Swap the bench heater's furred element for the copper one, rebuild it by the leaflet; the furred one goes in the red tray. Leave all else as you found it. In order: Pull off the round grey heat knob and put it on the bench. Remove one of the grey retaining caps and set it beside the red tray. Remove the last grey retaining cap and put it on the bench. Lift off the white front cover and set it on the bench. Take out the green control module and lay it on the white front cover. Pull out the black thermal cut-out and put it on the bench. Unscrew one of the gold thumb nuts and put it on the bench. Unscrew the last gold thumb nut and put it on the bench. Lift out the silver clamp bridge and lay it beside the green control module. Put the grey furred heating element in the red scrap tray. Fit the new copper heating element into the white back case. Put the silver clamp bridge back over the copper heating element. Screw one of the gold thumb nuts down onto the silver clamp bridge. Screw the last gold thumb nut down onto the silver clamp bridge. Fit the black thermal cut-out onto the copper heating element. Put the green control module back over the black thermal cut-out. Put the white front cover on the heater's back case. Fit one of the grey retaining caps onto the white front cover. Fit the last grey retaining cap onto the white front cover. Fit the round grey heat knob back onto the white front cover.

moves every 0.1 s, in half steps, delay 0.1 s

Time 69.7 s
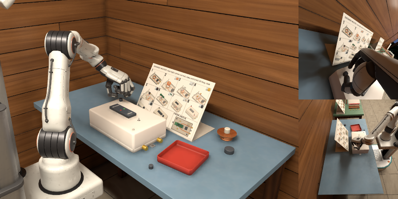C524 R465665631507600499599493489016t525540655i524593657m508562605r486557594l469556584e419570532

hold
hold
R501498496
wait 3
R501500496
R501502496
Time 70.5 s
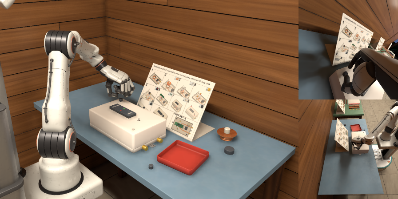C524 R465665630507600499599493489016t525540655i524593657m508562605r486557594l469556584e419570532

R502506497500502500500
R502508497
R502510497
R500510497
R500508497
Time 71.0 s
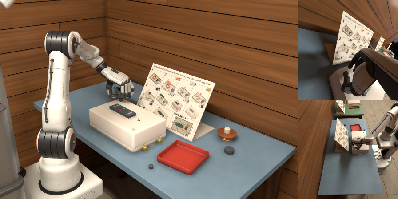C524 R465668630507600499599493488016t525540655i524593657m508562605r486557594l469556584e419570533

R500508497
R501508498
R501510498
R500510497
R500510497
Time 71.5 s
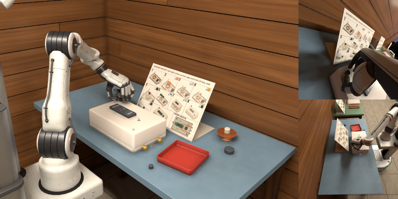C524 R465670630507600499599493488016t524541655i524593657m508562605r486557594l469556584e419571533

R500498497
Rt500499501
hold
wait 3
Rt500503500i500496500
Rt500504500i500495500
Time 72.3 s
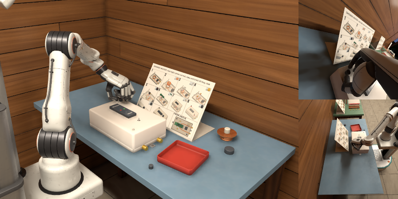C524 R465670630507600499599493488015t524541655i524593657m508562605r486557594l469556584e419571533

Rt500504500i500495500
Rt500503500i501495500
Ri501495500
Rt500498500i501494500
Rt500497500i500494500
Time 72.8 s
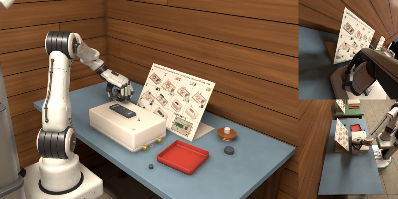C524 R465670630507600499599493488008t524545655i526585657m509562605r486557594l469556584e419571533

Ri500494500
Rt500502500i500498499
Rt501515495i502488493m500500497r500500498l501500498
Rt503525489i505478486m500500495r500500496l501501496
Rt504529485i506473482r500500496
Rm500500495r500500496l501501496
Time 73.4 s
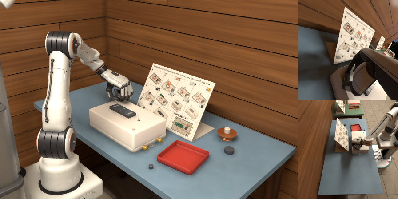C524 R465671630507600499599493488004t524547654i526581656m509562601r486557591l470556581e419571533

Rt504529485i506473482m500500496r500500496l501501497
Rm500500496r500500496l501501497
Rm500500496r500501496l500501497
Rm500500496r500501496l500501497
Rm500500496r499501496l500501497
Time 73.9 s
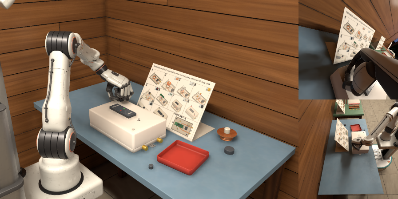C524 R465671630507600499599493488003t524547654i526581656m509562595r486558585l470558576e419571533

Rm500500496r499501496l500501497
hold
Rm500501497r500502498
R501496498
R501490498
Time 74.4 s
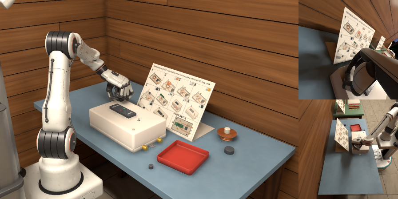C524 R465671630507600499599493488004t524547654i526581656m509563589r486559580l469559573e419571533

R501486498t504529484m500501500r499502499l500500499
R500480497
R500482497
R500484497t504527486i505475485m500500499
R500486497t504523488i504479488m500501498r500501498l500501499
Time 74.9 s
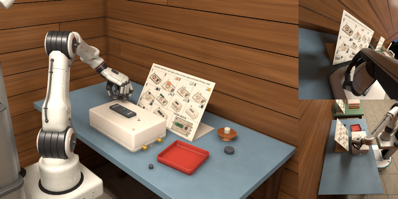C524 R465667630507600499599493488004t524547654i526581656m509564589r485561579l469559572e419570532

R500486497t503519491i503482491m500501497r500501497l500501498
R500484497t504514493i502486493r500502497
R500480497t503513494i502487494m501500500r500501500l501500500
R502476501m500500501r500500501
R503474512499498502500
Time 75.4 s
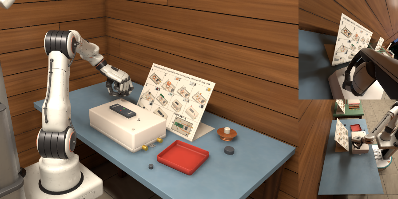C524 R465663630507600499599493488005t524547654i526581657m509565587r486562577l468561570e419570531

R509480532499494504500m500499502r500499501l501499501
R516498562501488508500
R522516587501484508500t503514494
R525530599502482507500t503518492i503484491
R524536604502480504500t503521490i504481489
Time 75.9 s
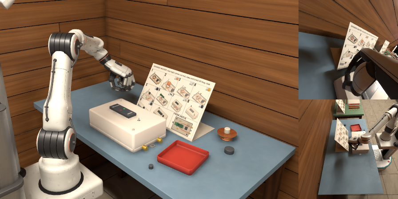C524 R469662646502600498600498498005t525547654i526581657m509564589r486561579l469560572e422577544

R524540601503480502500t503524488i504478487
R520550590504482498500t504526486i505476485
R513568562505488494500t505529484i506473483
R505578536507492490500i504473482
R503572522507494490500i505473483
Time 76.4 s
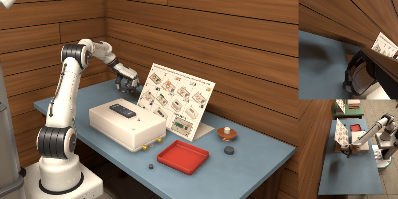C524 R473678669503600498599498513004t524547654i526581656m509564589r486561579l469560572e425592562

R502560514506496492500
R502546507
R502532501
Ri505474483
R500500497t505525487i505477487m500501499r499501499
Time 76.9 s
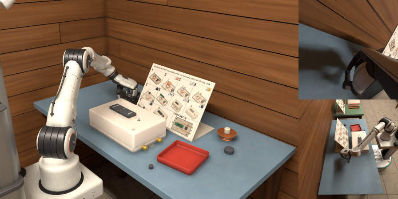C524 R474692673507600500599493515004t524547654i526581656m509564589r486561579l469560572e425596565

Rt504521489i503481489m500501498r499501498l500501499
Rt504517492i503485492m500501497r499502498
Rt503514494i502488494m500500499r500501499
R500502497i498487493m500500501r500500501l501499501
R501504496
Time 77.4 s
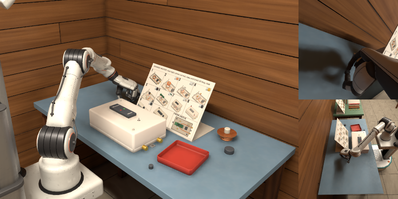C524 R474691673507600501599493515005t525547654i527581657m509565586r485562577l468561571e425596565

R501508496
R500508497
R500508497
R500508497
R500508497i502488494m500499501
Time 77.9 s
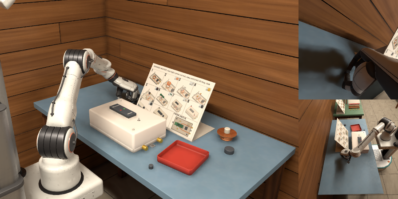C524 R474694673507600501599493515005t525547654i526581657m509565588r485562579l468560572e425596565

R500508497
R500508497
R500496497t502516493i503485493
R500496497t502517493i503484492
hold
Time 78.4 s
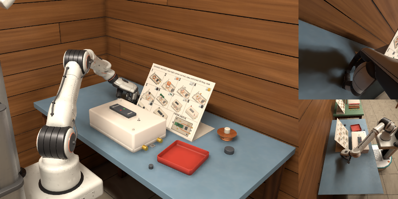C524 R474695673507600501599493515004t525547654i526581657m509564589r485562579l468560572e425597566

hold
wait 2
Rt502511495i502489495
Rt500503499i500497499
Rt500499500i500501500
Rt500499500
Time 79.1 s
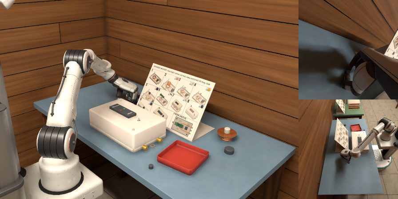C524 R474695673507600501599493515006t525546654i525582657m509564589r485562579l468560572e425597566

Rt500498500i500502500
Rt500498500
Rt500493501i499509499m500499504r500499502l500499502
Rt499492500i498511499m500499508r501495505l501497507
Rt499493501i499508499m500499508r500498506l501498505
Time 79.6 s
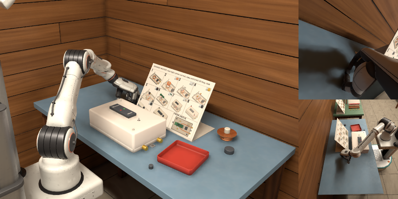C524 R474695673507600501599493515016t524540654i524591656m509563593r486560581l468558574e425597566

Ri500502500m499500509r500498510l502498508
Rt500498500m499500508r500499508
Rt500498500m500499507r500499506l501499506
R500496497m500500503r500500503
R500494497m500500502r500500503
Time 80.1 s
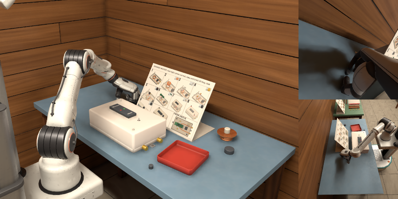C524 R474695673507600501599493515021t524536654i524593657m509562604r486557592l470556584e425597565

R500488497t500501501
R501472498t500503500
R501452498t501504500
R500430497
R500416497t500502500
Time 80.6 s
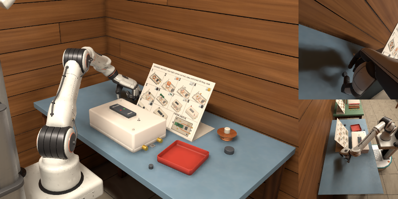C524 R474686672507600501599493515018t524539655i524593657m509562605r486557594l470556584e425594563

R501408498
R501410498
R498410499
R500422497
R500454497
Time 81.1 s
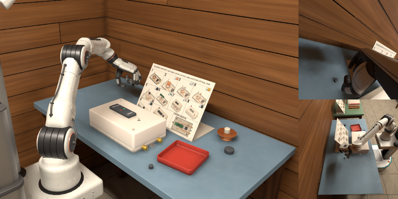C524 R474662673507600501599493515017t524540655i524593657m509562605r486557594l470556584e424589559

hold
hold
hold
Ri500500501
Rt500495507i499508510m499500509
Rt500478519i499526520m498507535
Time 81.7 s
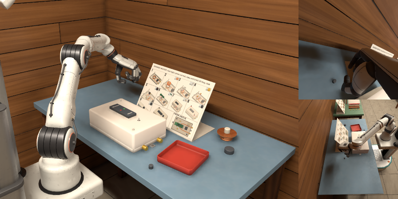C524 R474660673507600501599493515018t524539656i524596660m509562607r486557594l470556584e424589559

Rt499462522i503543519m497541563
Rt499455513i507539510m502577561
Rt498467502i504519501m505572536
Ri506510498m501545507
Rt498493498m500520500
